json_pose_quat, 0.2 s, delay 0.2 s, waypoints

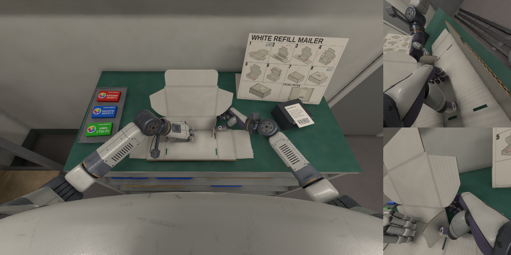R 516 -111 849, -5 85 -53, 100 5 0, 48, tips 14 15 124, 21 78 125, 4 78 125, -12 79 122, -28 81 109. L 440 50 820, 21 4 -98, -9 100 2, 66, tips 15 -6 125, 21 -87 126, 4 -88 126, -13 -88 121, -28 -90 109. Base. Head 0 60. Camera 114 1 1485, 50 0 -86, 0 -100 0
{"right": {"position": [0.516, -0.111, 0.849], "rotation": [0.354, -0.602, -0.634, -0.334], "gripper": 0.048, "thumb": [0.014, 0.015, 0.124], "index": [0.021, 0.078, 0.125], "middle": [0.004, 0.078, 0.125], "ring": [-0.012, 0.079, 0.122], "little": [-0.028, 0.081, 0.109]}, "left": {"position": [0.440, 0.050, 0.820], "rotation": [0.106, -0.045, 0.993, 0.016], "gripper": 0.066, "thumb": [0.015, -0.006, 0.125], "index": [0.021, -0.087, 0.126], "middle": [0.004, -0.088, 0.126], "ring": [-0.013, -0.088, 0.121], "little": [-0.028, -0.090, 0.109]}, "base": [0.000, 0.000, 0.000], "head": [0.001, 1.046]}

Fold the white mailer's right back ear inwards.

{"right": {"position": [0.517, -0.096, 0.848], "rotation": [0.355, -0.602, -0.633, -0.334], "gripper": 0.033, "thumb": [0.015, 0.020, 0.124], "index": [0.021, 0.071, 0.125], "middle": [0.004, 0.064, 0.125], "ring": [-0.012, 0.063, 0.122], "little": [-0.028, 0.065, 0.109]}, "left": {"position": [0.440, 0.050, 0.810], "rotation": [0.103, -0.041, 0.993, 0.029], "gripper": 0.071, "index": [0.023, -0.095, 0.126], "middle": [0.004, -0.088, 0.125], "little": [-0.028, -0.089, 0.109]}, "head": [0.003, 1.040]}
